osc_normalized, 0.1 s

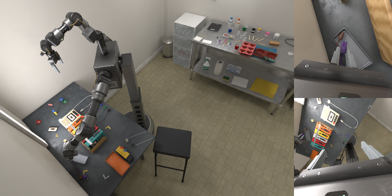R 454 42 657, 0 0 -100, 0 -100 0, 110. L 490 611 106, 38 -23 -89, -90 -29 -31, 18. Base. Camera -288 1184 1511, 2 -62 -78, -99 8 -10

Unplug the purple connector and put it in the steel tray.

[0.000, 0.000, 0.000, 0.000, 0.000, 0.000, -1.00, 0.026, -0.029, -0.102, 0.003, 0.025, -0.020, 1.00, 0.000, 0.000, 0.000]
